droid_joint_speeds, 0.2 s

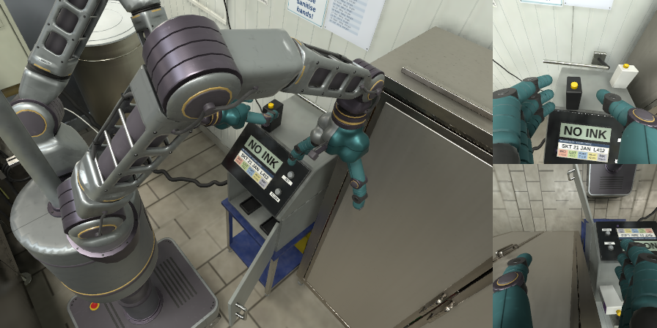R joints 17 19 4 97 -24 61 -92, 629 -435 1297, 0 0 -100, 0 100 0, 202, tips 0 -119 232, 37 116 235, 0 116 235, -37 116 235. L joints -22 41 13 136 46 -72 64, 696 -43 1274, 91 5 -40, 8 -99 7, 101, tips 0 66 232, 37 -63 235, 0 -63 235, -37 -63 235. Torso joints 289. Camera 29 -739 2083, 43 48 -77, 77 -64 3

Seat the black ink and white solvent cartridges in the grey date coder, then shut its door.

[0.00, -0.01, 0.00, 0.01, 0.00, 0.00, 0.01, 0.00, 0.000, 0.000, 0.000, 0.000, 0.000, 0.000, 0.000, 0.000, 0.000, 0.000, 0.000, 0.000, -0.23, 0.40, -0.06, -0.12, 0.24, -0.53, 0.04, 0.49, 0.000, 0.000, 0.000, 0.000, 0.000, 0.000, 0.000, 0.000, 0.000, 0.000, 0.000, 0.000, 0.000]
